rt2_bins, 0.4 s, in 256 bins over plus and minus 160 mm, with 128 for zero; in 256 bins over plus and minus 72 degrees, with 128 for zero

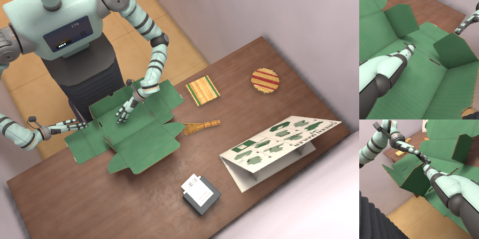R 296 -183 855, -64 66 -39, 75 64 -16, 25, tips 46 87 63, 22 121 81, 3 129 86. L 362 29 832, -67 -47 -58, -72 62 33, 18, tips 47 -88 62, 22 -120 82, -15 -116 94. Base. Camera 959 -75 2051, -29 23 -93, 56 83 3

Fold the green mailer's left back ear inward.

0 153 154 169 111 130 131 176 128 128 128 128 128 128 128 128 128 129 210 138 110 132 130 184 128 128 128 128 128 128 144 116 122 128 128 128
